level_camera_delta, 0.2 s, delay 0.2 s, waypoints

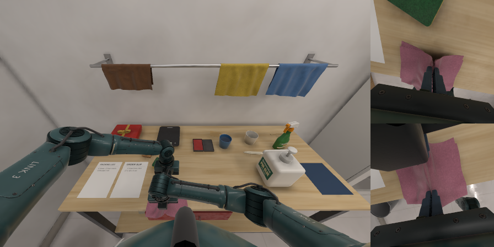R -85 612 222, -1 99 15, 100 1 0, 2. L -85 612 313, -1 99 -16, 100 1 -1, 4. Base. Head 0 38. Camera 1427, 0 62 79, 100 0 0

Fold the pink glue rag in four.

R494487500501500499502 L493487500500500500499 B500500500
